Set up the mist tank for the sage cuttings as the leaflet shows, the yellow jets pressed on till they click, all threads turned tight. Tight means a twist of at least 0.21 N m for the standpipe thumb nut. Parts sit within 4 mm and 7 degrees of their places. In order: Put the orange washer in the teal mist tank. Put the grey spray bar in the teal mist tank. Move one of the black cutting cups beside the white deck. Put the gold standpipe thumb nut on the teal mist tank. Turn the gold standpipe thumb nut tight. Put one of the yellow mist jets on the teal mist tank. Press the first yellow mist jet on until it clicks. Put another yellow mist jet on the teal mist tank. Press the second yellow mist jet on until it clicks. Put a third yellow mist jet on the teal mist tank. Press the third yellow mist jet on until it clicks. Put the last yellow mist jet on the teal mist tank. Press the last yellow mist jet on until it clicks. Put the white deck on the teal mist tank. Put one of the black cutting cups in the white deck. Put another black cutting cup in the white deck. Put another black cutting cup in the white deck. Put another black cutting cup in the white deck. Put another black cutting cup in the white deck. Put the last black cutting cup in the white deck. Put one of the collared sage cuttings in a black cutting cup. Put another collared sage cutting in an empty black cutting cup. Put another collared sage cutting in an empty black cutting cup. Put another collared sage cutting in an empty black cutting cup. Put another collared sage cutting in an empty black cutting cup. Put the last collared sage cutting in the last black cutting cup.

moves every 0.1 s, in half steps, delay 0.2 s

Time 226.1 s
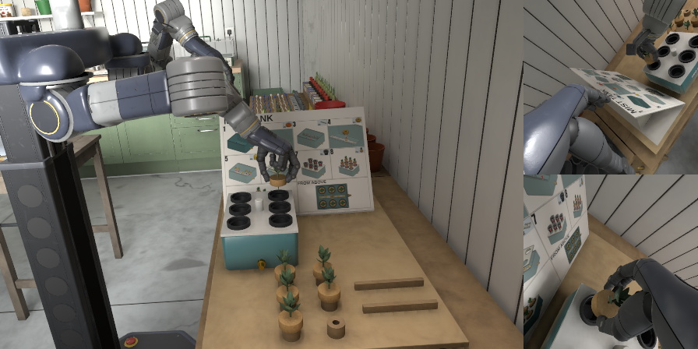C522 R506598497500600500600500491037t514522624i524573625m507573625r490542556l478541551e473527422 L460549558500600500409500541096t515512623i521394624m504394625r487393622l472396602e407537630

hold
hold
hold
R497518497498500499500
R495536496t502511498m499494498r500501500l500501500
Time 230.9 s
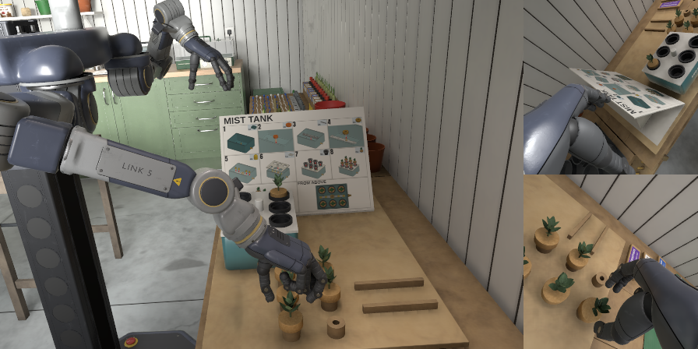C522 R507612399500600500600500499053t515513624i524580625m506581625r490540566l478539560e413527376 L460549558500600500409500541096t515512623i521394624m504394625r487393622l472396602e407537630

hold
hold
hold
R498518499500498500500
R497538497
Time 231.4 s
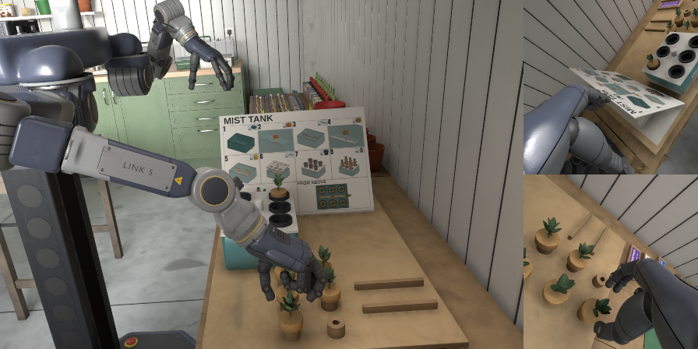C522 R507612399500600500600500499053t515513624i524580625m506581625r490540566l478539560e414527376 L460549558500600500409500541096t515512623i521394624m504394625r487393622l472396602e407537630

R497548497
R498550499502500501500t500504500i500496500m500496500
R497538500t500512500i500488500m500488500e510524500
R499520502t500501500i500498500m500498500e507514501
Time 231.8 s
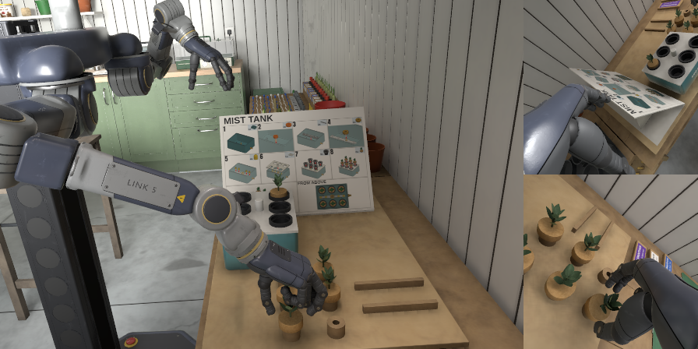C522 R506621399500600500600500500053t515513624i524580625m506581625r490540566l478539560e414532375 L460549558500600500409500541096t515512623i521394624m504394625r487393622l472396602e407537630

R499506502t501506499i500498500m500498499r500500499l500501499e503502500
Rt501509498i499498499m500498499r500500497l501500497
R498500499t501513498i499494499m500494499l501501497
Ri500494499r500500497
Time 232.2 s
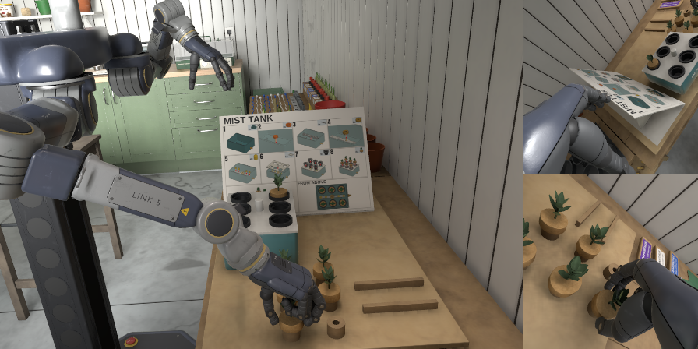C522 R506625399500600500600500500040t515520624i524575625m506575625r490540565l478539559e416536375 L460548558500600500409500541096t515512623i521394624m504394625r487393622l472396602e407537630

Rm500495499r500500497l501500497
Rl500500498
R497496500r500500497l500500498
R497478500r500500497l500500498
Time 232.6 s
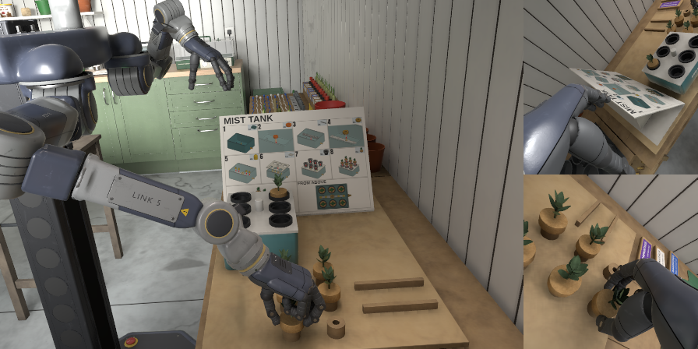C522 R507625399500600500600500500037t515522624i524574625m507573625r491540561l479539555e416536375 L460549558500600500409500541096t515512623i521394624m504394625r487393622l472396602e407537630

R499452502
R497424507r499501498l500501498
R492408519e487436507
R487414541e491436511
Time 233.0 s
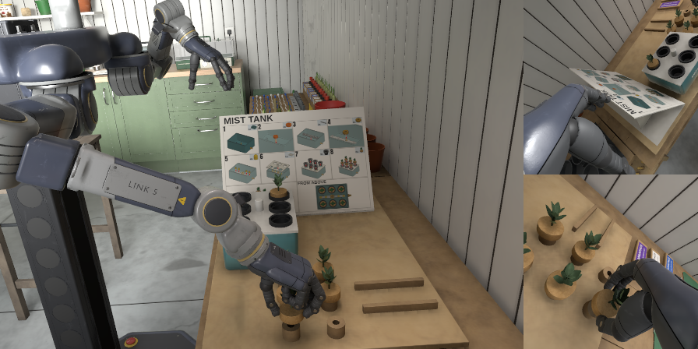C522 R506618399500600500600500500037t515522624i524574625m507573625r491540558l479540553e415532375 L461549558500600500409500541096t515512623i521394624m504394625r487393622l472396602e407537630

R482430567r500501499l500501499e492464507
R478454585e496494499
R475476592e513502500
R472490598r500502499e529502503
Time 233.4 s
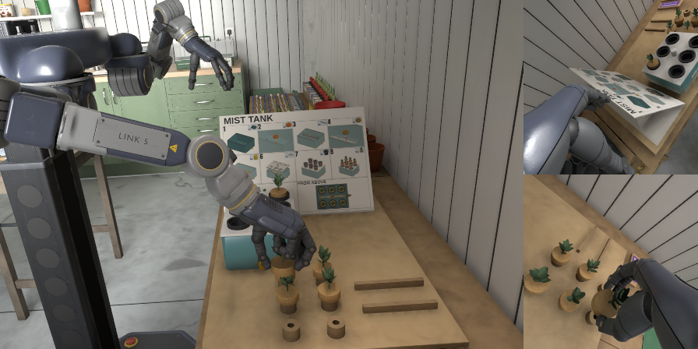C522 R504601410500600500600500500037t515522624i524574625m507573625r490541557l478541552e412521377 L460548558500600500409500540096t515512623i521394624m504394625r487393622l472396602e407537630

R473492601e543510504
R473494601e553514507
R473494601e566510514
R473494601e576512520
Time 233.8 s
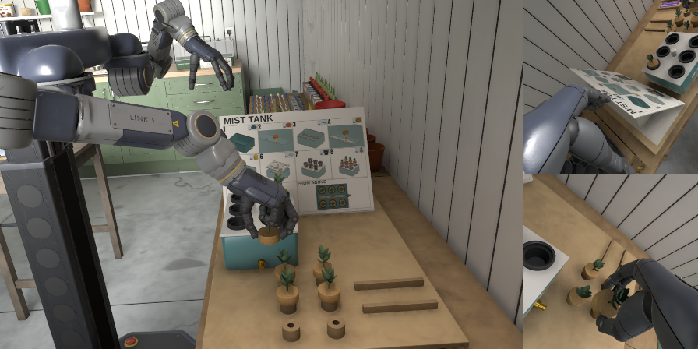C522 R498598432500600500600500500037t515522624i524574625m507573625r490543556l478541551e418522378 L460548558500600500409500541096t515512623i521394624m504394625r487393622l472396602e407537630

R472494598e586514530
R472494598e592514538
R471494600e600514552
R471494600e603512567
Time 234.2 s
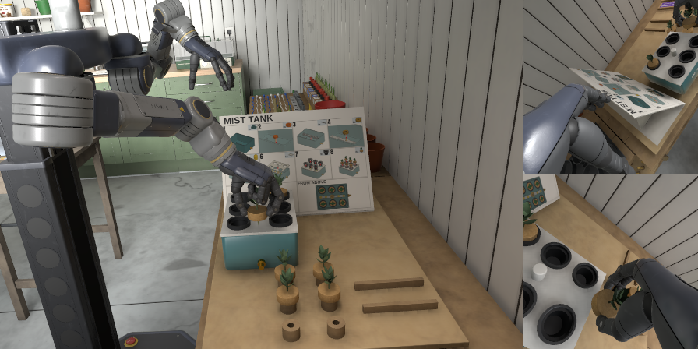C522 R492597454500600500600500500037t515522624i524574625m507573625r490543556l478541551e434525382 L460549558500600500409500541096t515512623i521394624m504394625r487393622l472396602e407537630

R473494601e601510579
R473494601e597510593
R472494598e586512600
R473498591e570512605
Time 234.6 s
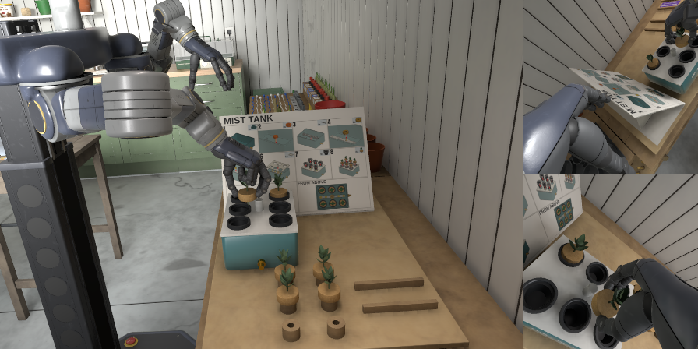C522 R486596476500600500600500500037t515522624i524574625m507573625r490543556l478541551e456527396 L460549558500600500409500541096t515512623i521394624m504394625r487393622l472396602e407537630

R475504580e553514597
R484510549
R493514518
hold
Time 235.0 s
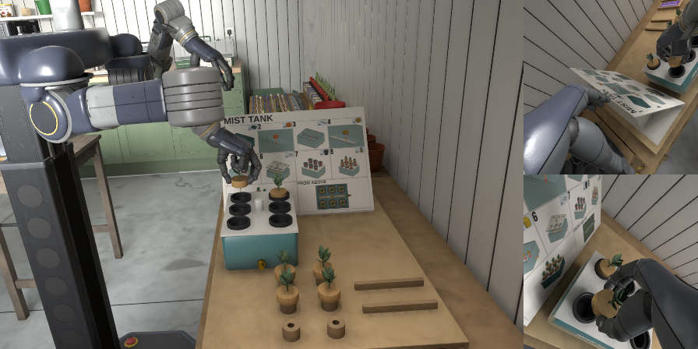C522 R481596495500600500600500500037t515522624i524574625m507573625r490543556l478541551e472530418 L460549558500600500409500540096t515512623i521394624m504394625r487393622l472396602e407537630

R498502496
hold
hold
hold
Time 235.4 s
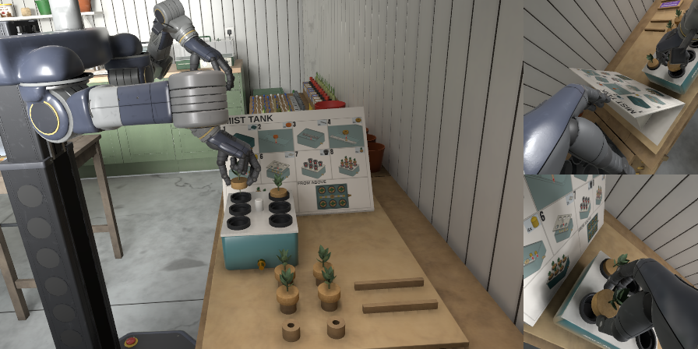C522 R481598496500600500600500500037t515522624i524574625m507573625r490543556l478541551e474532421 L460549558500600500409500541096t515512623i521394624m504394625r487393622l472396602e407537630

hold
hold
R498498496
hold
hold
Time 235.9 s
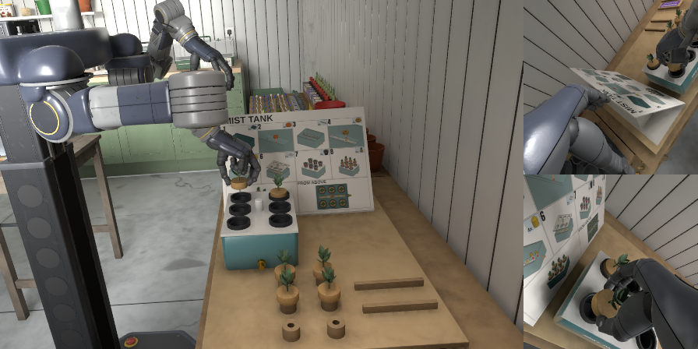C522 R481598496499600500600501500037t515522624i524574625m507573625r490543556l478541551e473532421 L460549558500600500409500541096t515512623i521394624m504394625r487393622l472396602e407537630

R498500499
hold
R498508499
R499524502500500497500
R499532502
R498528499
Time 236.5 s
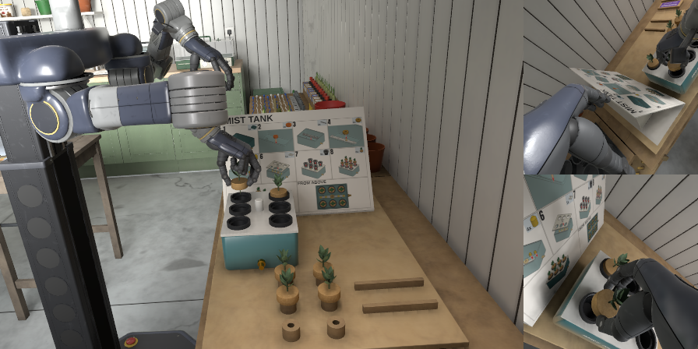C522 R481599496500600500600500500037t515522624i524574625m507573625r490543556l478541551e473532421 L460549558500600500409500541096t515512623i521394624m504394625r487393622l472396602e407537630

R498520499
R498514499e502502504
R498506499
hold
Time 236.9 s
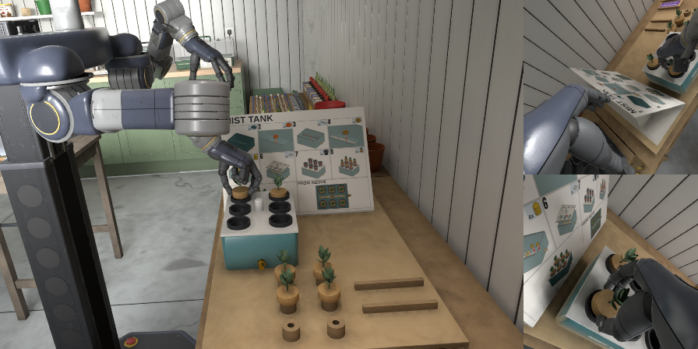C522 R481605496501600500600499500037t515522624i524574625m507573625r490543556l478541551e474536423 L460549558500600500409500541096t515512623i521394624m504394625r487393622l472396602e407537630

hold
R497500497t501507499i499496500
R497502497t500503500i500499500m500499500
Rt500499500i500501500m500501500
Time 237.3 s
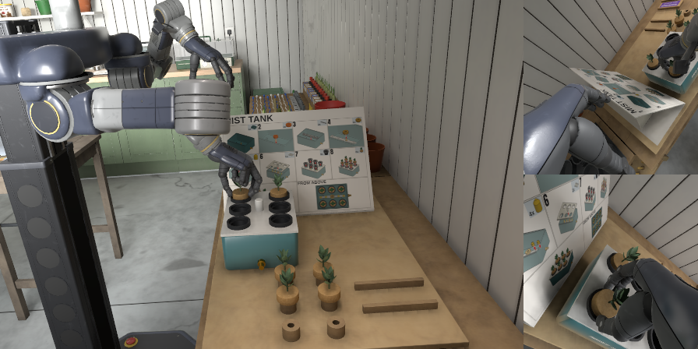C522 R481606496501600500600499500037t515522624i524574625m507573625r490543556l478541551e474536423 L460549558500600500409500541096t515512623i521394624m504394625r487393622l472396602e407537630

Rt500498500i500502500m500503500
Rt500497500i500504500m500504500
R498498499t500496500i500505500m500505501
R498478499i500503500m500505501
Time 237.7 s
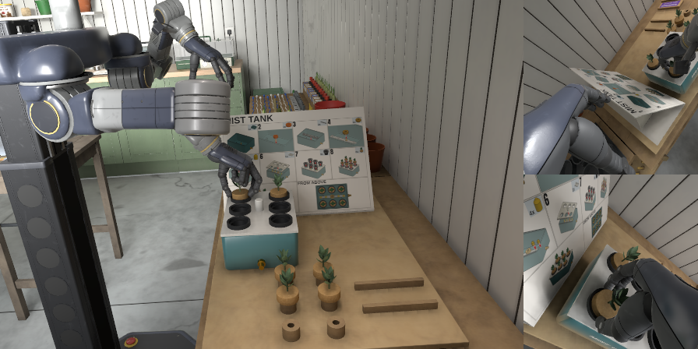C522 R481606496501600500600499500041t515519624i524575625m507575625r490543556l478541551e474536423 L460549558500600500409500541096t515512623i521394624m504394625r487393622l472396602e407537630

R501454496t500496500i500502500m500504500r500499502l500499501
R506434477500498500500t500497500i500502500m500502500r500498504e480456461
R514426454500494500500r500497505l501498505e461448430
R525450430500486500500t500498500r500499506e436466397
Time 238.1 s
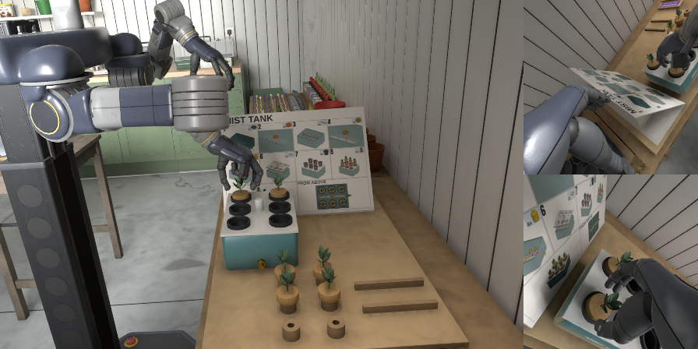C522 R482600495501600500600499500050t515515624i524579625m507580625r490542557l478541552e474534422 L461549558500600500409500541096t515512623i521394624m504394625r487393622l472396602e407537630

R533484411500480500500e413486379
R536506404500478500500r500500504l500500502e399500383
R538514402500480500500l500500502e394506399
R538518405500480500500e394506418
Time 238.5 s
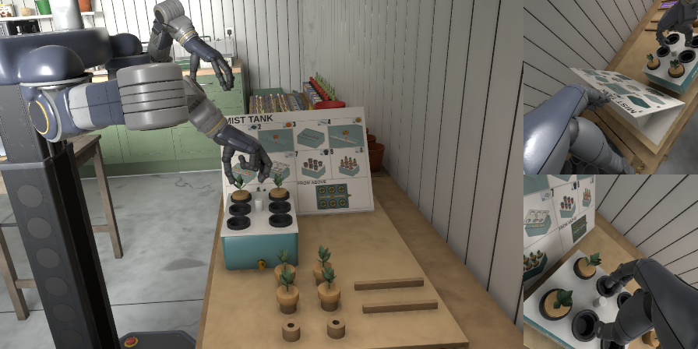C522 R488591479501600500599499512053t515513624i524581625m507581625r490541563l479539556e461526401 L460549558500600500409500541096t515512623i521394624m504394625r487393622l472396602e407537630

R538518405500480500500r500500501l500500502e401500438
R538518405500480500500e413498455
R538520405500480500500e427498467
R535526408500480497500e444502481
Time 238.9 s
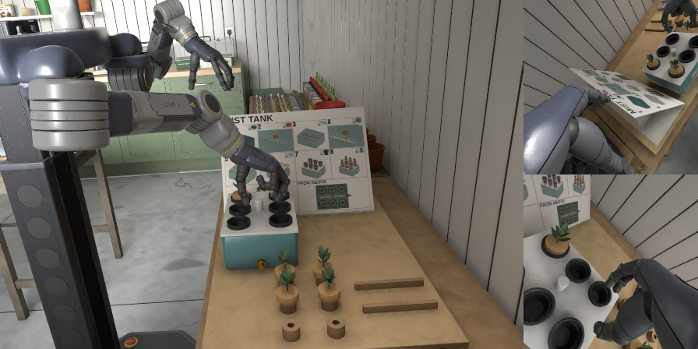C522 R497595458500600500596500527053t515513624i524581625m507581625r490540566l479539559e438526384 L460549558500600500409500541096t515512623i521394624m504394625r487393622l472396602e407537630

R533536414500480497500
R524554435498486499500
R515566458498492499500
R507554482e508530499
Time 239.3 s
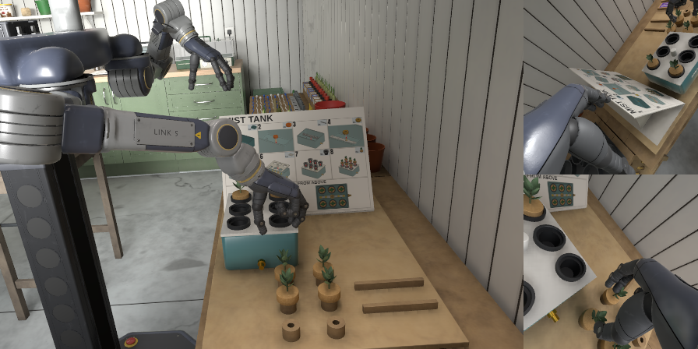C522 R505603439501600500592499540053t515513624i524581625m507581625r490540566l478539559e425528378 L460549558500600500409500541096t515512623i521394624m504394625r487393622l472396602e407537630

R501528496e509514502
R496510502
R496502502500500500500
hold
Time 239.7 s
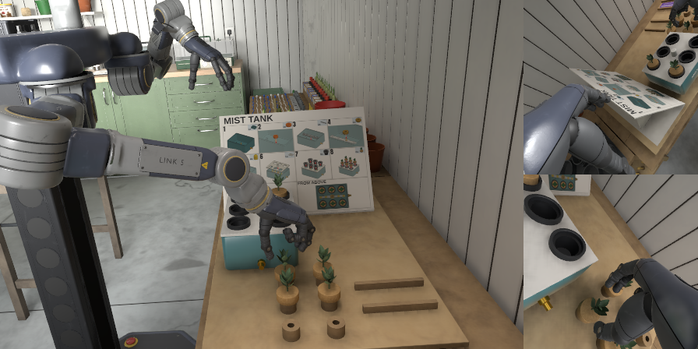C522 R506613435501600500591499542053t515513624i524581625m507581625r490540566l478539559e425534378 L460549558500600500409500541096t515512623i521394624m504394625r487393622l472396602e407537630

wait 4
R499498502
hold
hold
hold
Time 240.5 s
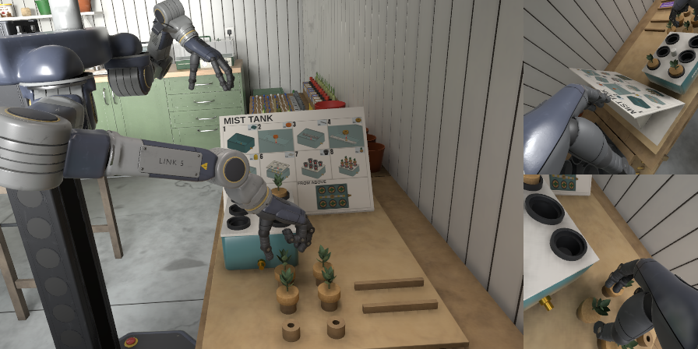C522 R506613435501600500591499542053t515513624i524581625m507581625r490540566l478539559e425535378 L460549558500600500409500541096t515512623i521394624m504394625r487393622l472396602e407537630

R497516500
R496536499
R497548500
R497550500500500503500t500504500i500496500m500496500
R497538500t500512500i500488500m500488500e512518504
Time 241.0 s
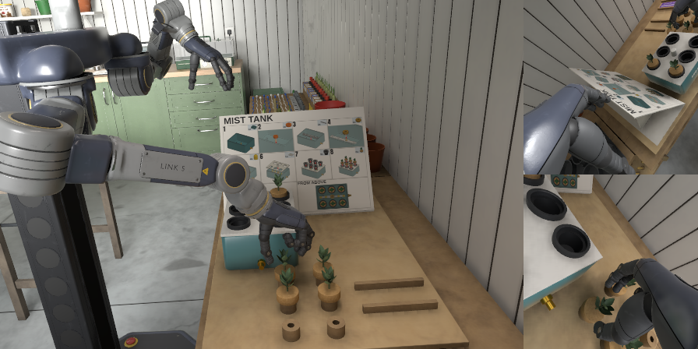C522 R506616435501600500591499542053t515513624i524581625m507581625r490540566l478539559e425538378 L460549558500600500409500541096t515512623i521394624m504394625r487393622l472396602e407537630

R497520500t500512500
R497506500t501504500i499498500m500498500
Rt501507498i499499499m500499498r500500497l501500498
Rt501511498i499497499m499497498
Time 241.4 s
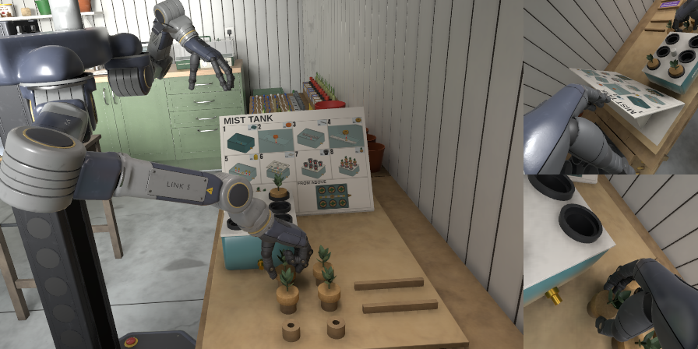C522 R506625435499600500591500542038t515520625i524572626m507572626r490540566l478539559e427542378 L461549558500600500409500541096t515512623i521394624m504394625r487393622l472396602e407537630

Rr500500497l501501497
Rt500510498i499494499m500494499r500500497
Ri499493499r500500497l500500498
R500496500r500500497l500500498
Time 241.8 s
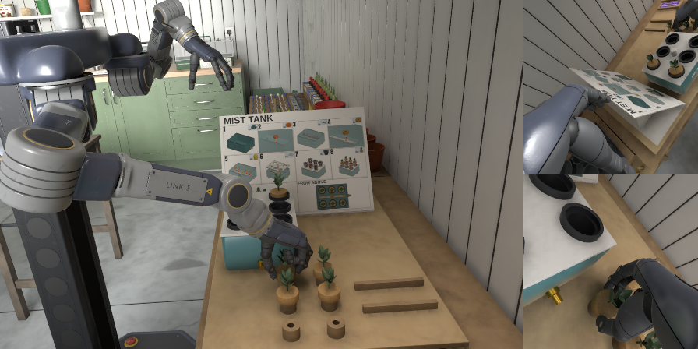C522 R506625435499600500591501542037t515521624i524573625m506573625r490540563l479539557e427542378 L460549558500600500409500541096t515512623i521394624m504394625r487393622l472396602e407537630

R498476499i500494499r500500497l500500498
R499448502
R497420510t501511498r500501497l500501498
R498404522e497440500
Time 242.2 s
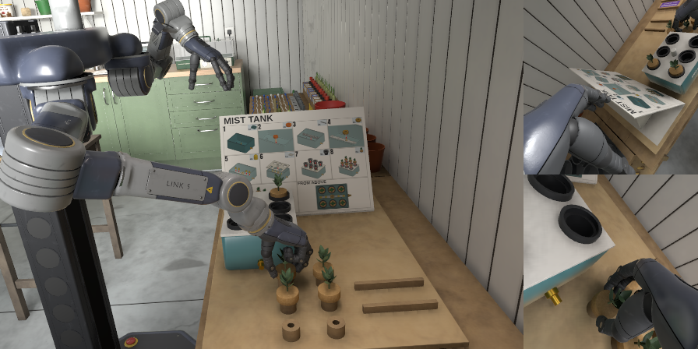C522 R506623435499600500591500542037t515521624i524572625m506572625r490540560l479540554e427541378 L461549558500600500409500541096t515512623i521394624m504394625r487393622l472396602e407537630

R496408546500496500500e515440510
R496424572500492500500r499501499l500501499e533454516
R499446591500488500500e552470524
R498464601500488500500e564480529
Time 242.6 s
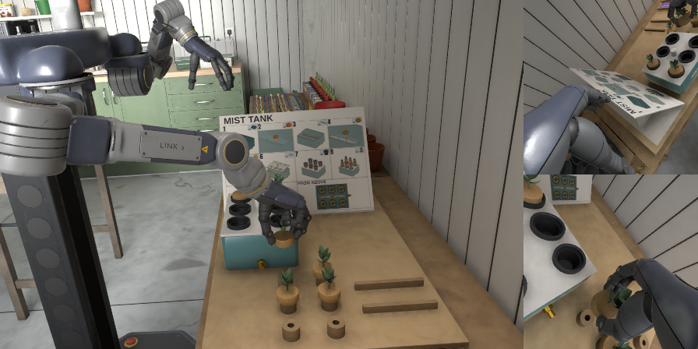C522 R506604440500600500590500543037t515521624i524572625m506572625r491541557l479541552e427529379 L460549558500600500409500541096t515512623i521394624m504394625r487393622l472396602e407537630

R497474606500488500500r500502499l500500499e572488538
R496480604500488500500e575492544
R496494597501488498500e569500545
R498510583501490498500e562510544
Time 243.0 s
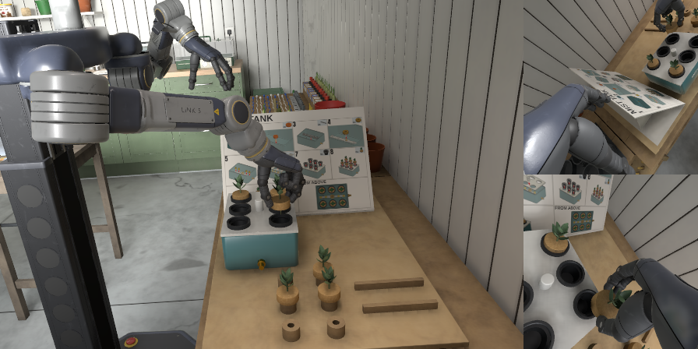C522 R506595462499600500586501551037t515521624i524572625m506572625r490542556l478542551e440524385 L461549558500600500409500541096t515512623i521394624m504394625r487393622l472396602e407537630

R497520549
R497518516
R497510500
hold
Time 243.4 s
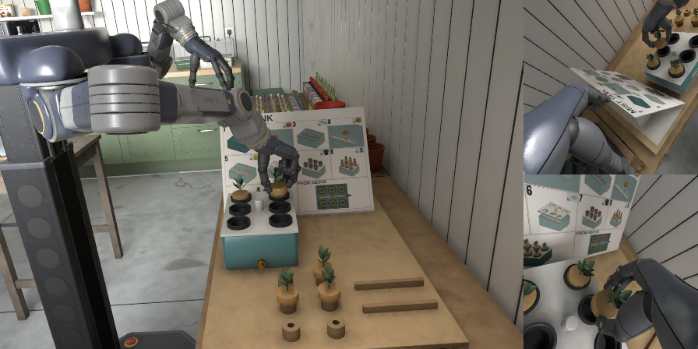C522 R505596479500600500582500557037t515521624i524572625m507572625r490543556l478542551e453525394 L461549558500600500409500540096t515512623i521394624m504394625r487393622l472396602e407537630

hold
hold
R501518496
R501534493500498500500
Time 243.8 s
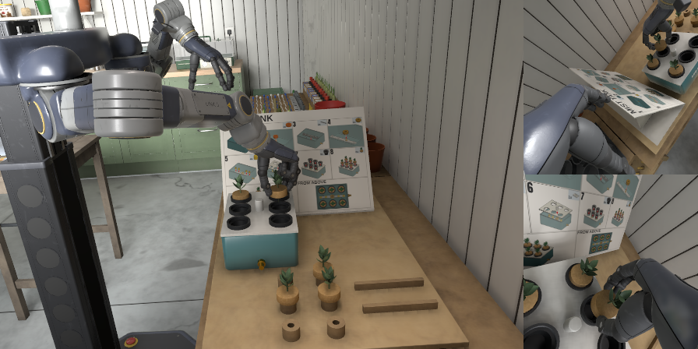C522 R505598480500600500582500557037t515521624i524572625m507572625r490543556l478542551e453527394 L460549558500600500409500541096t515512623i521394624m504394625r487393622l472396602e407537630

R499532494
R500524497
R497516500
R497510500
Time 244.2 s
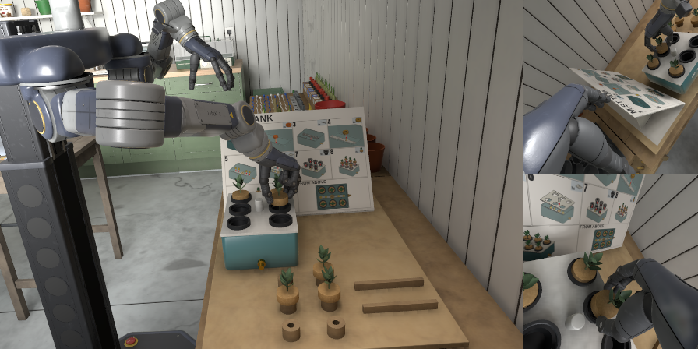C522 R506603479500600500582500558037t515521624i524572625m507572625r490543556l478542551e454530394 L460549558500600500409500541096t515512623i521394624m504394625r487393622l472396602e407537630

hold
hold
hold
hold
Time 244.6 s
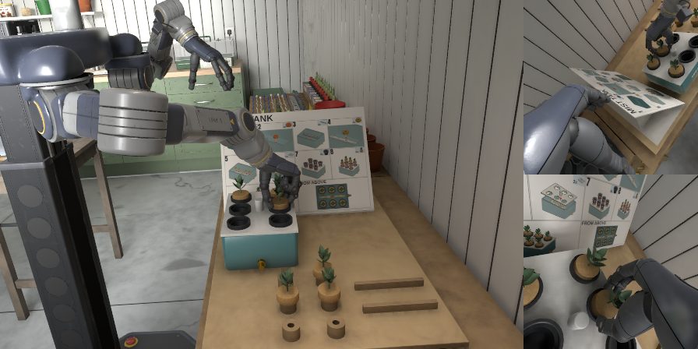C522 R506606479500600500582500558037t515521624i524572625m507572625r490543556l478542551e454533394 L460549558500600500409500541096t515512623i521394624m504394625r487393622l472396602e407537630

hold
R497500497
hold
R498500499
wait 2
R498502499t500508499i499496500m500497500
Rt500503500i500499500m500499500
Rt500499500i500501500m500501500
Rt500498500i500502500m500502500
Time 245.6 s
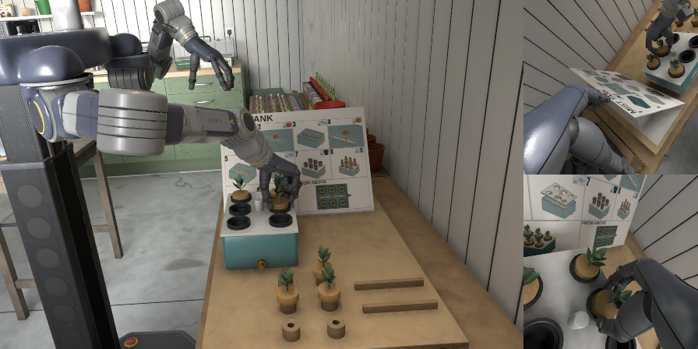C522 R506606479500600500582500558037t515521624i524572625m506572625r490543556l478542551e454533394 L460549558500600500409500541096t515512623i521394624m504394625r487393622l472396602e407537630

Rt500497500i500504500m500504500
R498498499t500496500i500505500m500505500e502492501
R498482499m500507501r500498504l500499504e500480503
R498460499r500499503l500499503e496468502
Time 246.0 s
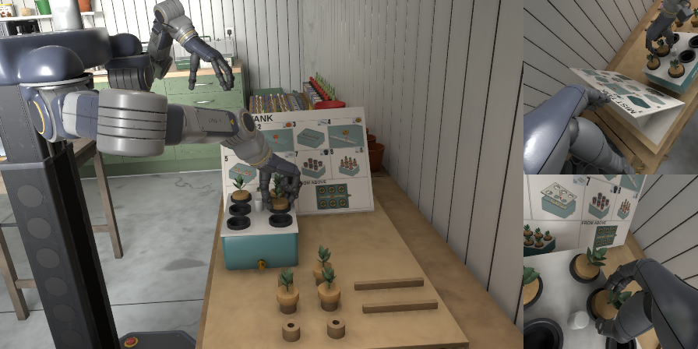C522 R506606479500600500582500558041t514518624i524575625m506573624r490543556l478542551e454533394 L460549558500600500409500541096t515512623i521394624m504394625r487393622l472396602e407537630

R501432493i500501500m500502500r500498507l501498505
R505420484t501498500i500502500m500501500r500499504l500500503e477468487
R518452455m500501500r500500504l500501503e471494479
R532496428r500500502l500500502
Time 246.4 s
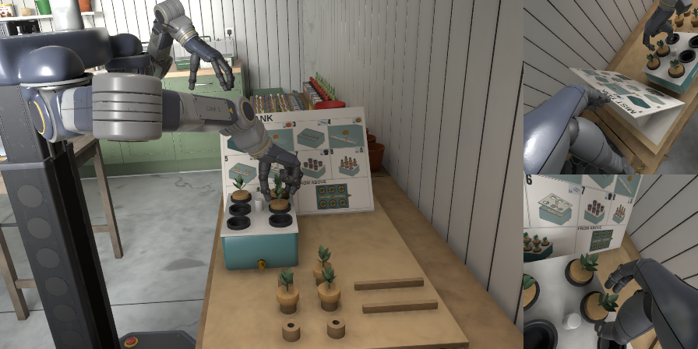C522 R506598478500600500582500558049t514515624i524578625m507580625r490542560l478540554e452526393 L461549558500600500409500541096t515512623i521394624m504394625r487393622l472396602e407537630

R539522416t500499500r500500502
R539532413
R536534416r500500502l501500501e473536479
R537534419r500499501e477532484
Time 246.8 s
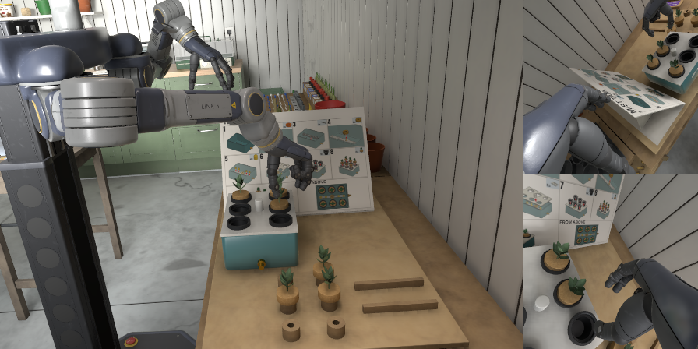C522 R512594465500600500582500558052t515513624i524580625m507581625r490541564l478540558e445528387 L460549558500600500409500541096t515512623i521394624m504394625r487393622l472396602e407537630

R538536418r500499501e482536488
R535536421l500499501
R530544434
R520552452
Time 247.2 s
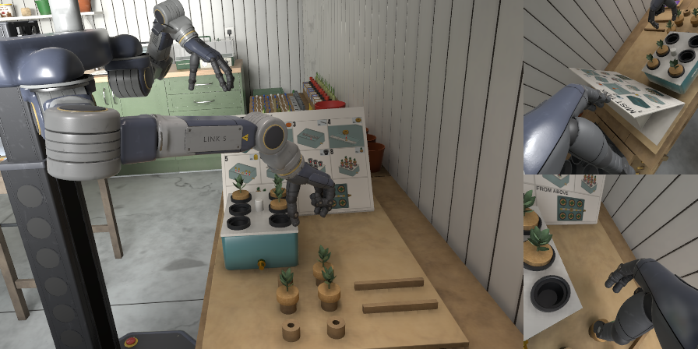C522 R521602446500600500582500558053t515513624i524580625m507581625r490540566l479540559e440537383 L460549558500600500409500541096t515512623i521394624m504394625r487393622l472396602e407537630

R510538475
R503520493
R500508500
hold
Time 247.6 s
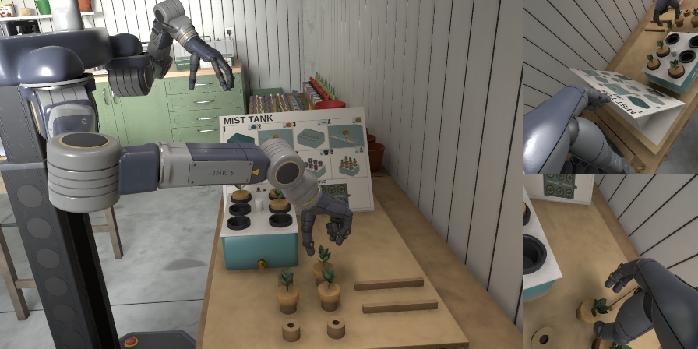C522 R526612435500600501582500558053t515513624i524580625m507581625r490540566l478539559e438546383 L461549558500600500409500541096t515512623i521394624m504394625r487393622l472396602e407537630

hold
R497498500
hold
R497498500
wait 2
